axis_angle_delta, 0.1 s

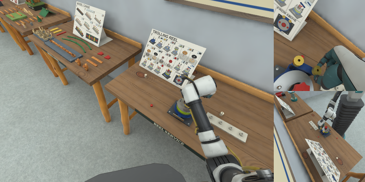R 454 -437 965, 0 0 -100, 57 -82 0, 9, tips 11 30 124, 15 63 125, 7 45 63, -10 43 56, -22 42 51. Base. Camera 67 -19 1554, 64 -11 -76, -18 -98 0

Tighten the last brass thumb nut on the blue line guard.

position: 0.2 0.1 0.0; rotation: 0.02 0.00 -1.00 2.5; gripper: 0.0; thumb: 1.3 2.9 -1.2; index: 0.4 -2.4 -1.0; middle: 0.0 0.0 0.0; ring: 0.0 0.0 0.0; little: 0.0 0.0 0.0
base: 0.0 0.0 0.0
